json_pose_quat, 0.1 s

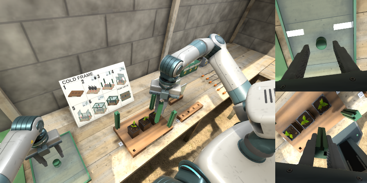R 396 27 1080, 0 0 -100, -67 -74 0, 22. L 477 543 927, 0 0 -100, 11 -99 0, 58. Base. Camera 74 390 1612, 62 -42 -67, -51 -86 7
{"right": {"position": [0.396, 0.027, 1.080], "rotation": [0.001, 0.932, -0.362, 0.001], "gripper": 0.022}, "left": {"position": [0.477, 0.543, 0.927], "rotation": [0.001, -0.998, -0.057, -0.001], "gripper": 0.058}, "base": [0.000, 0.000, 0.000]}

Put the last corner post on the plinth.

{"right": {"position": [0.384, 0.067, 1.077], "rotation": [-0.002, 0.965, -0.263, 0.002], "gripper": 0.000}}
